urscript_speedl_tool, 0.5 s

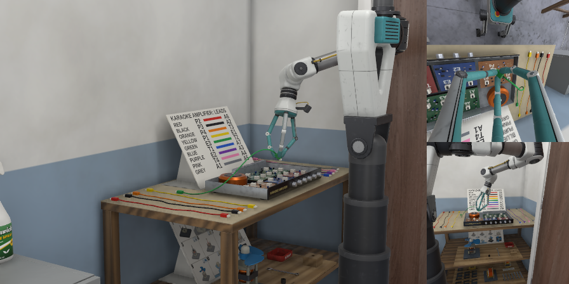R 226 366 2163, -18 93 -32, -86 -31 -40, 8, tips 0 -8 197, 11 4 199, -11 5 199. Base. Camera 1345, 0 15 99, 100 0 0

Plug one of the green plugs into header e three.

speedl(in_tool([-0.166, -0.137, -0.039, -0.37, 0.00, -0.71]), a=5)
rq_move(255)
set_thumb([0.000, 0.000, 0.000])
set_index([0.001, 0.002, 0.001])
set_middle([-0.001, 0.002, 0.001])
set_base([0.000, 0.000, 0.000])
